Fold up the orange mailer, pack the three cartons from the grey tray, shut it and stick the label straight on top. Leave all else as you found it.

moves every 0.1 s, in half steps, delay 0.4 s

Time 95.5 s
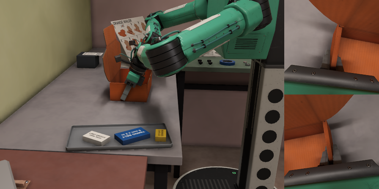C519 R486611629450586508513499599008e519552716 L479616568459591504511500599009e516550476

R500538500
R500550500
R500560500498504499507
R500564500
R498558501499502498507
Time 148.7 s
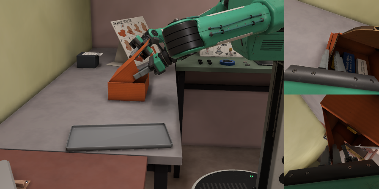C519 R487583618459532415568573495007e575561731 L491592571416554504500492600016e528538480

L526448461488510481500e520440454
L509452466488512472500e524436453
Re499506496 L490440480491508469500e517428468
L477426494494502466500e509428487
L474422504495500464500e503434497
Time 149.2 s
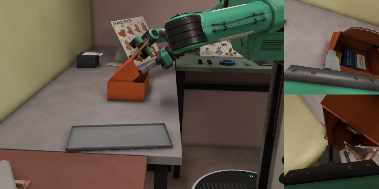C519 R487583619458532415569573494007e575561731 L499584567418557505502495600000e530532476

L476426511498500465500e498444513
L490446543499500469500e478456544
L506466575498500473500e459470579
L512482597499500482500e453482600
L514492600498500488500
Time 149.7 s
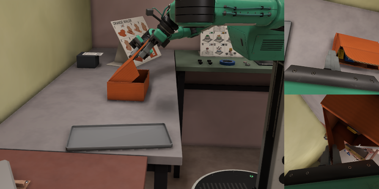C519 R487583619458532415568573494007e575561731 L496567563438578504508501600000e534514469

L514498600
L515502598499500498500
L514504588499500498500e477500590
L514504573e485500574
L520508540e492504542
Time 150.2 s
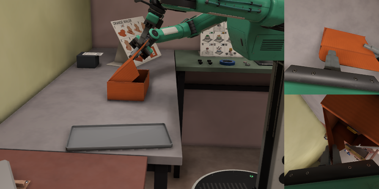C519 R487583619458532415568573493007e575561731 L496559583456590503508500600000e524506489

L528514510e496510516
L530516495e498512501
L528518496e498510501
L526524496e498512501
L524530497e498514499
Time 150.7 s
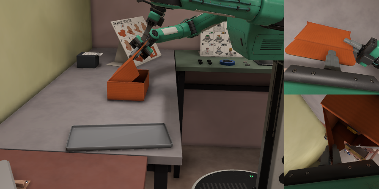C519 R487583619458532415568573493007e575561731 L500560604458591502508501600000e519506510

L520538496
L516548497
L506558498
L494560500
L479556500
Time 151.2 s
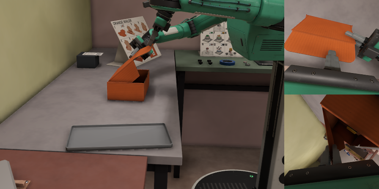C519 R487584618458532415568573494007e575561731 L507566604457590503508501600000e518508511

L467548502
L466534500
L473520500502500499500
L485510498
hold
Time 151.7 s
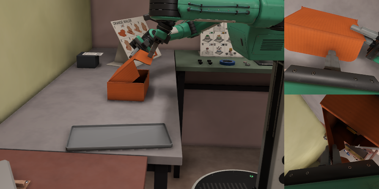C519 R487584619458532415568573494007e575561731 L506580604457590502508501600000e518517512

hold
hold
R509504495497500505500 L495506497500506500500
R513510494500500513500 L493514496500512500500e501502496
R515514495501498518500 L499520496
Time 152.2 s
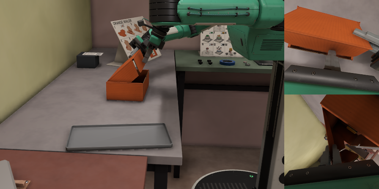C519 R487583619457532415568573493007e575561731 L501585604458591503508500600000e518520511

R517518495502498520500 L507524496
R517522495501500523500 L510530497
R517524495501500525500 L510532497
R516524497503500522500 L507530496
R512522498501500518500 L505526496
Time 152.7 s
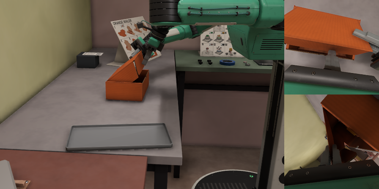C519 R488585618454529416561579494007e577563731 L501588604459591505513500599000e518521510

R508514498501500510500 L501516498
R506508498
hold
L497498497
R504504499499498498500 L499494496
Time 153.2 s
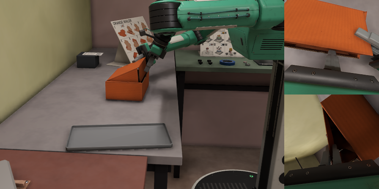C519 R491590618449519416541591496007e585573729 L503596603459591505513500599000e518526511

R506508498501498504500 L509480489
R506514498501498510500e515530487 L519462480500500500500e502474480
R508516498502500512500e522540483 L512442465499502490500e506460463
R508516498501500510500e525542480 L497434455496504478500
R506512498499500504500e517526487 L464454463496502474500
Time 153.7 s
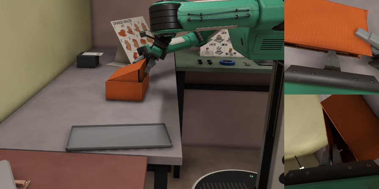C519 R491591618448518416538593497007e586574728 L504596603459591505513500599000e518527511

L439484479496500474500
L443508492497500482500
R502504501497500497514 L464518498499500490500
R502502501 L489520497
R505498503 L503518497
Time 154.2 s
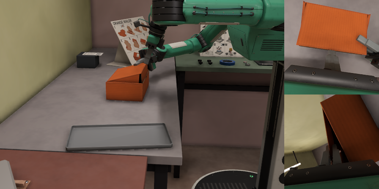C519 R492593617447514416528596499007e591581725 L503584595470595504515500599000e519518502

R514492519 L508510498
R527492540 L505506496
R542482563 L503502497
R549472573 L503502497
R543466558501500502500 L505510496
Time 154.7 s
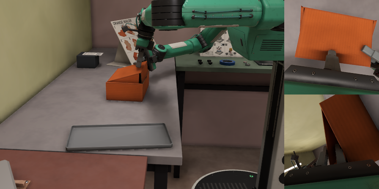C519 R493593618447514416529596498021e591582725 L495588594480598503515500599000e519522502

R528468538 L508520498
R512480517 L507526496
R503492503500500500500 L507528496
R501498498 L505530496
L503526497
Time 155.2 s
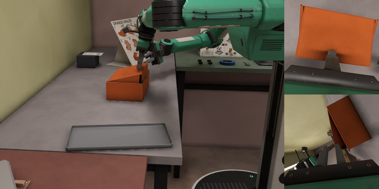C519 R503588634447514416529596498021e607576732 L495590594480598503515500599000e519523502

L503518497
L504514499e499504504
hold
hold
hold
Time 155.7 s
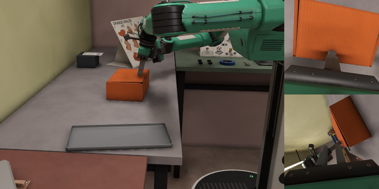C519 R503586635447514416529596498021e609574734 L496597594480598503515500599000e519527502

hold
R512494511510498499500 L501474498
R521490523520494496505 L500448500499502502500
R531486534528490496500 L488432514493512511500
R537484539534486494500 L477436528489524518500
R537484541538486495500 L468450539485532525500e492450550
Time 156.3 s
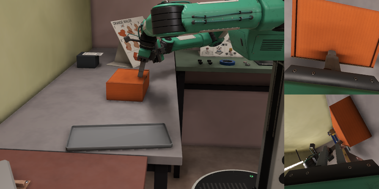C519 R504586635447514416529596498021e609574734 L497599594480598503515500599000e519527502

R535486540540486494504 L462468541481536529517
R532486536540486494500 L461478543482536530500
R529486535539486492500 L461482543482536530512
R528488531538486493500 L463484543482536530500
R526488530538484493500 L463488543482536530505
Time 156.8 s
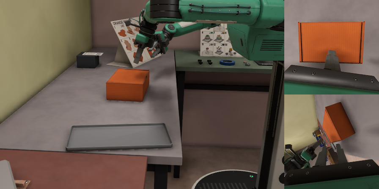C519 R511583645456538419532591526026e608548745 L492585600468595500529510595000e518517509

R523490527538486495500 L461490545484536530500
R521492527540486494500 L460492548484536530500e502486549
R520492525539486492500 L458494548482536530500e504486547
R518492524538486493500 L456494549482538530505e504492547
R517492522538486495500 L456496549481538529500
